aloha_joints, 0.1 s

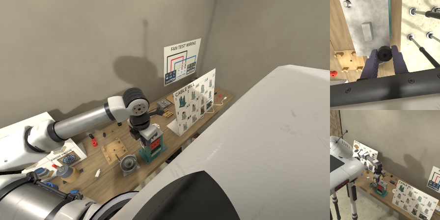R joints -38 96 70 142 71 97 -25, 477 -158 178, 1 -1 -100, -99 -16 -1, 26. Torso joints 662. Base. Camera 232 -55 607, 54 -48 -69, -66 -75 0
[-0.671, 1.681, 1.218, 2.474, 1.232, 1.692, -0.433, 0.24, 0.662, 0.000, 0.000, 0.000]

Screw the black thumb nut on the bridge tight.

[-0.671, 1.669, 1.211, 2.480, 1.235, 1.707, 0.042, 0.18, 0.661, 0.000, 0.000, 0.000]
